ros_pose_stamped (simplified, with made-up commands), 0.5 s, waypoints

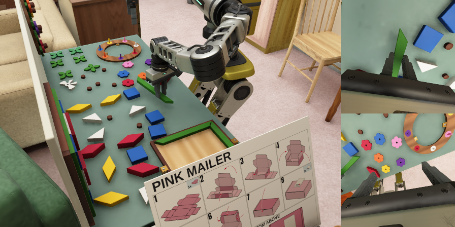R 360 -180 251, 0 0 -100, 0 -100 0, 110. L 316 178 66, 0 0 -100, 90 43 1, 21. Base. Camera 516 1053 731, -20 -73 -65, -96 26 0
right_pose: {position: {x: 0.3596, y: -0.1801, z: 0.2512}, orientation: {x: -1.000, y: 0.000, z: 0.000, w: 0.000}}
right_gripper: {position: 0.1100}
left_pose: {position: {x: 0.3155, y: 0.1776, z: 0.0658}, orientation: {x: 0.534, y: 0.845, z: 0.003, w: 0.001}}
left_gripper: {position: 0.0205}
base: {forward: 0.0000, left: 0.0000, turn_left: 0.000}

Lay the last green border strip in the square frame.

right_pose: {position: {x: 0.3595, y: -0.1798, z: 0.2510}, orientation: {x: -1.000, y: 0.000, z: 0.000, w: 0.000}}
left_pose: {position: {x: 0.3287, y: 0.2436, z: 0.0702}, orientation: {x: 0.212, y: 0.977, z: 0.002, w: 0.001}}
left_gripper: {position: 0.0000}
